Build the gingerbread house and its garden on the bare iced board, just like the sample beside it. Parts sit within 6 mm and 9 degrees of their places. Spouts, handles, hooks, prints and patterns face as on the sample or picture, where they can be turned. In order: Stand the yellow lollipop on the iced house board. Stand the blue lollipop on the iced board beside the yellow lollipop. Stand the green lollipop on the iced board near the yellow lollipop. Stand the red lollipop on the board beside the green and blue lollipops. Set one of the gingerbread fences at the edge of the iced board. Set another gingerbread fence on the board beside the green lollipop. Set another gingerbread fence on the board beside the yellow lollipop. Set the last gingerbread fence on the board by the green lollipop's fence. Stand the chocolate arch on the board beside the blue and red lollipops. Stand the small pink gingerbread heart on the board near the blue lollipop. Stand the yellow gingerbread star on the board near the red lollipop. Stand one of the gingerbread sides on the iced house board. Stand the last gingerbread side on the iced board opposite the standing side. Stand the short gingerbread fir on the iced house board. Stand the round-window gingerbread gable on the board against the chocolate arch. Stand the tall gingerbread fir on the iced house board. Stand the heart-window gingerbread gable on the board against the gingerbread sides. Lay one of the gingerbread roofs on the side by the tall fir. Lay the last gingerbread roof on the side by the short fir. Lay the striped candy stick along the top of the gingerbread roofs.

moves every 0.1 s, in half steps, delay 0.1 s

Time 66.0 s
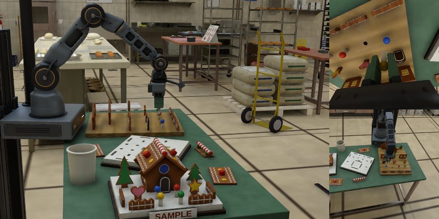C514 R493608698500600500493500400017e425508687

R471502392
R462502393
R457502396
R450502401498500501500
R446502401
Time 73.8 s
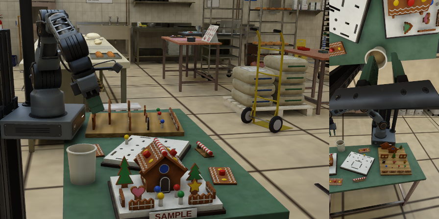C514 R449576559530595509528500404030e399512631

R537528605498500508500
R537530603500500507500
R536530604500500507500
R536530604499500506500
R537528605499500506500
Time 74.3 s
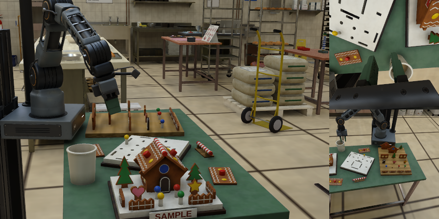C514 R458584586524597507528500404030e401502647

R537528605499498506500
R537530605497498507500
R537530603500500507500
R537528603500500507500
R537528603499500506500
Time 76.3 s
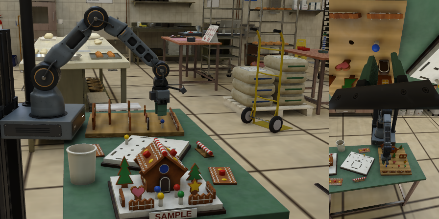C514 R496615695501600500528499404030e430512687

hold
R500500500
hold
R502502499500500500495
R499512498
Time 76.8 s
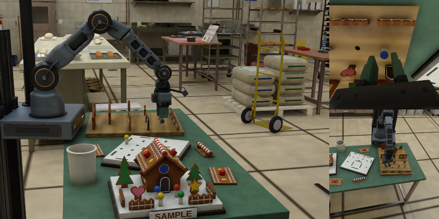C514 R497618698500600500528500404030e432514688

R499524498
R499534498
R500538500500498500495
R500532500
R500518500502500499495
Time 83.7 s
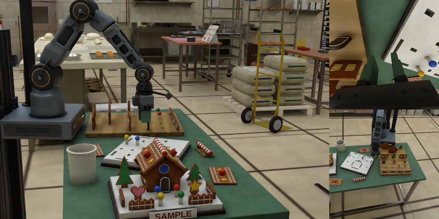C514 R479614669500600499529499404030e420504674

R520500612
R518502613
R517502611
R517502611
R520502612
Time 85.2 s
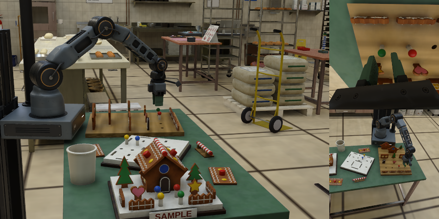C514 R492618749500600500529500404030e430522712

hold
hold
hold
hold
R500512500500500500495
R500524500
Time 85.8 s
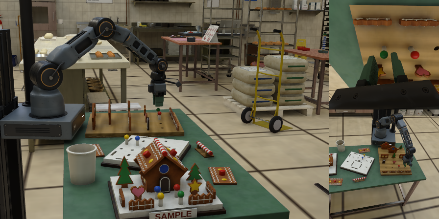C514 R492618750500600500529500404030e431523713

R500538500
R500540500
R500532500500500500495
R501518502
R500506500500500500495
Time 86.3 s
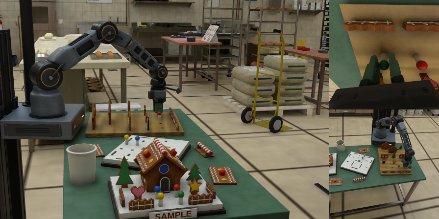C514 R492627750500600500529500404022e433527714

hold
R500500500500500500495
hold
R502500499500500500495
hold
hold
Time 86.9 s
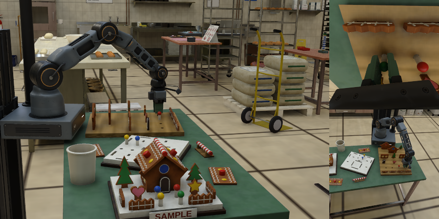C514 R492627750500600500529500404017e433527714

hold
R500474500
R498446497
R493430478
R486436454
R483452427
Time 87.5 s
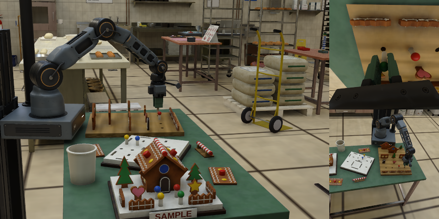C514 R492618748500600500529500404017e430522712

R477468407
R472480394
R471486389
R470490387
R470490387
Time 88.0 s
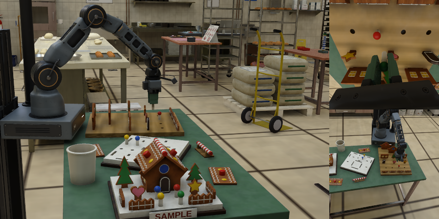C514 R485610725500600500528500404017e423509699

R469490386
R471490385
R472490386
R472490386
R472488386
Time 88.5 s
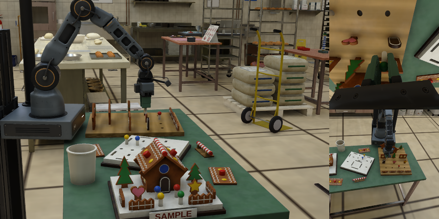C514 R478607695500600501528501404017e415501685

R472488386
R469490386497500499500
R469490386
R472490386
R472494386
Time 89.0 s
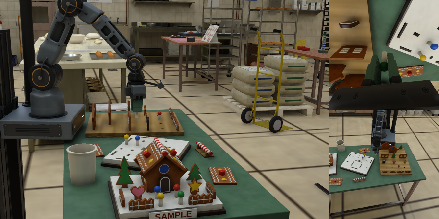C514 R469604666500600500528500404017e407497675

R473500388
R474504392
R474514397
R476526403
R480544417
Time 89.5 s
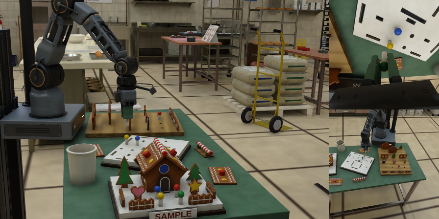C514 R462604638500600501528501404017e405498666

R486558432
R492564455
R495560474
R499538491
hold
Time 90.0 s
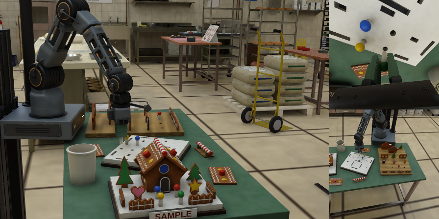C514 R458618623500600500528500404017e413504655

hold
hold
R500502500
hold
R500506500
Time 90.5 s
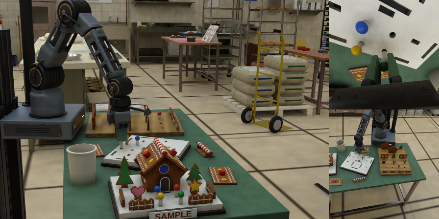C514 R458620623500600500529500404017e414505654

R500510500
R500516500
R500518500
R500518500
R500516500
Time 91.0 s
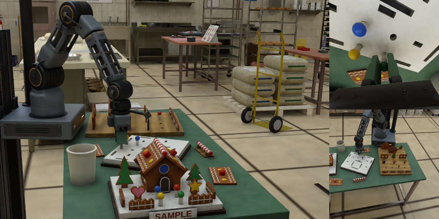C514 R458624623500600500528500404017e415506653

R500510500
hold
hold
R500502500500500500513
hold
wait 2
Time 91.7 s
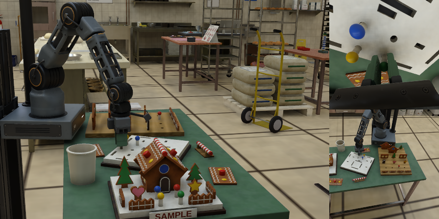C514 R458625623500600500528500404020e416507652

hold
hold
hold
hold
hold
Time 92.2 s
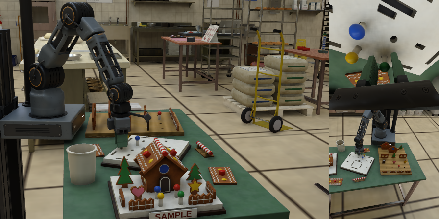C514 R458626623500600500528500404030e417508652

hold
hold
R500474500
R501450504
R507442524
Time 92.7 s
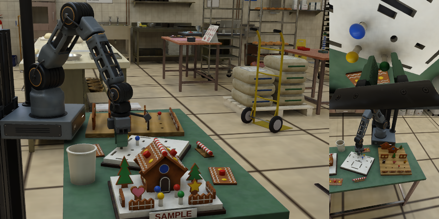C514 R458624623500600500528500404030e416507653

R516454549
R527474576
R530492595
R532500606
R535502606
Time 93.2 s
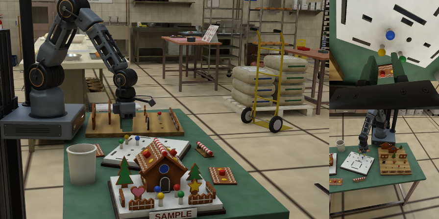C514 R463614637500600500528500404030e412501663

R535502606
R534502605
R534502605
R534502605
R535502606
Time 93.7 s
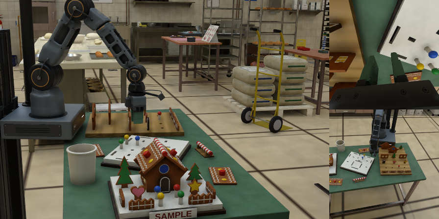C514 R472615665500600499528499404030e416501674

R535502606
R535502606
R534500605
R534500605
R534502605503500501500
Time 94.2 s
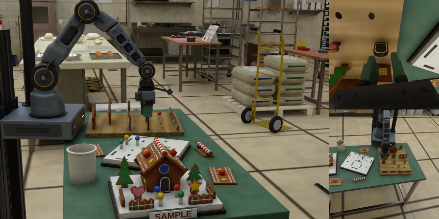C514 R481615692500600499528499404030e421505685

R535502606
R534502605
R534500605
R532504599
R526512581
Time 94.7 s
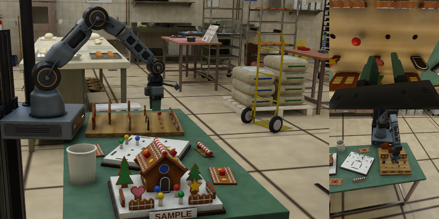C514 R490615720499600500528500404030e427512698

R519520557
R510516529
hold
hold
hold
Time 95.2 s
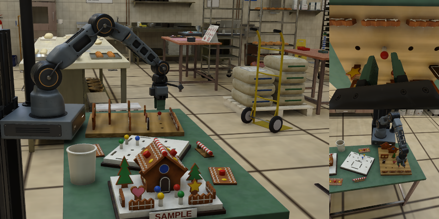C514 R494618733500600500528500404030e431519705

hold
R499512498500500500495
R499524498
R500536500
R500540500
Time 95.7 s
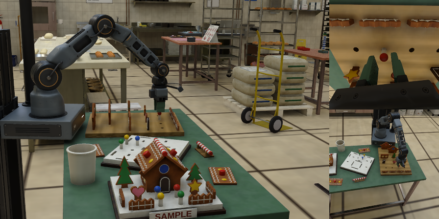C514 R494621732500600500528500404030e432519705

R500532500
R500518500500500500495
hold
R500502500500500500495
R500500500
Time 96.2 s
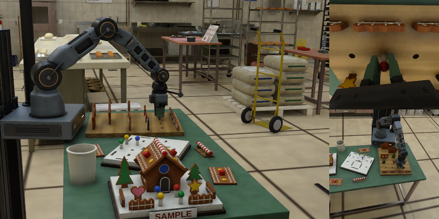C514 R494627733500600500528500404018e434523706

R500500500500500500495
hold
R500500500500500500495
R500496500
R501472497
R501448490
R498440461
R498450429
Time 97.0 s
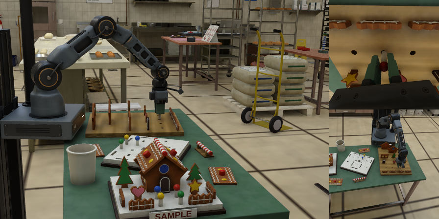C514 R494622732500600500528500404017e432520705

R498466403
R496482390
R493490382
R490490381
R489488382
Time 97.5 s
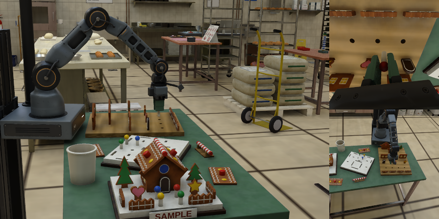C514 R493614707500600500528501404017e428511692

R487488384
R483490384
R480490384
R475488384
R474488385
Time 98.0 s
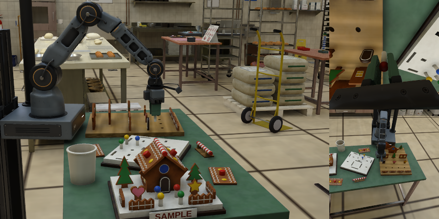C514 R489611677500600501528501404017e423506679

R469490386
R466490388497500499500
R461488389
R460490390
R458496394
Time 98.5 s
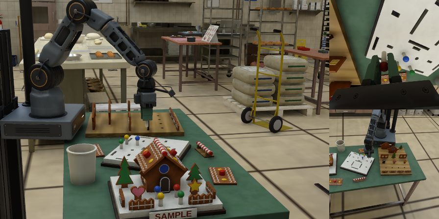C514 R480608647500600500528500404017e418503667

R457504396
R462524410
R470546426
R482560452
R492560477
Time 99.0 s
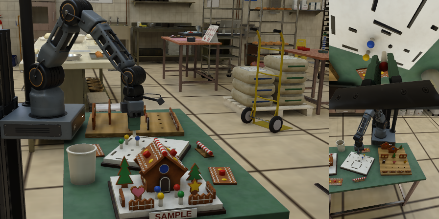C514 R470612623500600500528500404017e416505656

R496538493
hold
hold
R501500502
hold
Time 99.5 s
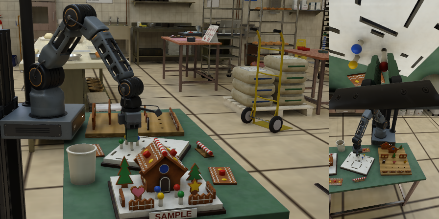C514 R468620619500600500528500404017e419509652

hold
R502502499
R502504499
R502506499
R500510500
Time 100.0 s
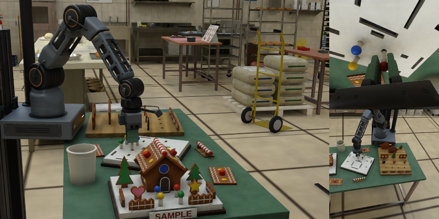C514 R469621619500600500528500404017e419509652

R500514500
R500518500
R500518500
R501518502
hold
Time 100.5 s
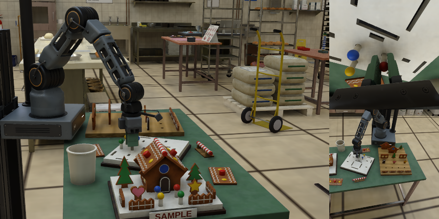C514 R469625619500600500528500404017e421511651

R500504500
hold
hold
R500500500500500500513
hold
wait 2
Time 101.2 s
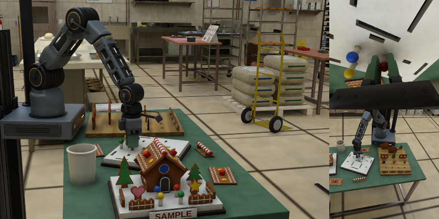C514 R469626620500600500528500404021e422512651

hold
hold
hold
hold
hold
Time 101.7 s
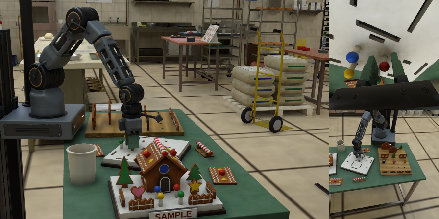C514 R469626620500600500528500404030e422512651

hold
hold
hold
hold
hold
hold
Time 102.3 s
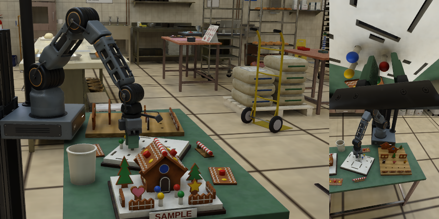C514 R469626620500600500528500404030e422512651

R500474500
R502448503500502500500
R512442528500510500500
R525458555501522502495
R537478581501532502500
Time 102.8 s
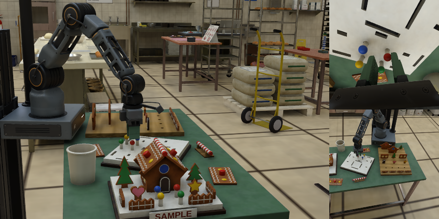C514 R470616623500600500524500403030e418508654

R543494596500536500500
R544502605500538500495
R544504605502540499500
R543502604502540499500
R540502603502540499500
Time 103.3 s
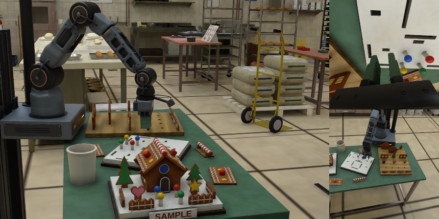C514 R481615649500600500490500401020e422507665

R538502607502540499500
R538502607502540499500
R535502606502540499500
R534502605502540499500
R531504607500540500500
